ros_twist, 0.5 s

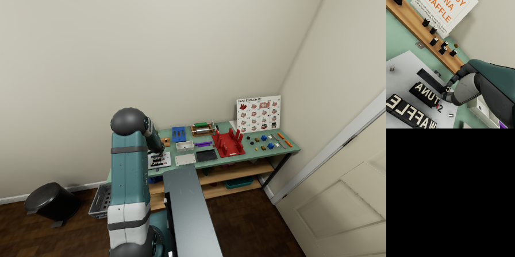R -13 -535 36, -6 1 -100, -8 -100 0, 8, tips 15 30 124, 16 63 125, 6 44 70. Base. Head -105 41. Camera -82 92 797, -20 -73 -66, -97 26 0

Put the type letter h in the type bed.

twist: {linear: {x: 0.130, y: -0.055, z: 0.058}, angular: {x: -0.04, y: -0.15, z: 0.01}}
gripper: {position: 0.011}
thumb: {thumb_x: 0.000, thumb_y: -0.004, thumb_z: 0.000}
index: {index_x: 0.000, index_y: 0.003, index_z: 0.000}
middle: {middle_x: 0.000, middle_y: 0.000, middle_z: 0.006}
cmd_vel: {linear: {x: 0.000, y: 0.000}, angular: {z: 0.000}}
head: {pan: 0.00, tilt: 0.00}
